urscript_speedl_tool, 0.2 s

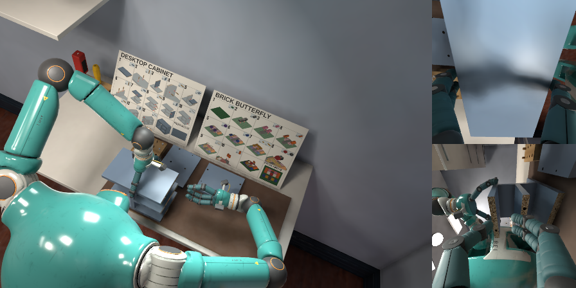R 60 1136 599, -98 1 20, 1 100 0, 30, tips 0 -27 145, 12 20 146, -12 21 146. L -112 1111 632, 0 100 -1, -42 -1 -91, 126, tips 0 84 140, 12 -83 141, -12 -83 141. Base. Camera 1284, 11 80 58, 99 -13 0

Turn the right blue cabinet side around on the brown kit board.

speedl(in_tool([0.000, 0.000, 0.000, 0.00, 0.00, 0.00]), a=5) # right
rq_move(209) # right
set_thumb([0.000, 0.006, -0.001]) # right
set_index([0.000, 0.000, 0.000]) # right
set_middle([0.000, 0.000, 0.000]) # right
speedl(in_tool([0.000, 0.001, -0.039, 0.00, 0.00, 0.00]), a=5) # left
rq_move(0) # left
set_thumb([0.000, 0.000, 0.000]) # left
set_index([0.000, 0.000, 0.000]) # left
set_middle([0.000, 0.000, 0.000]) # left
set_base([0.000, 0.000, 0.00])
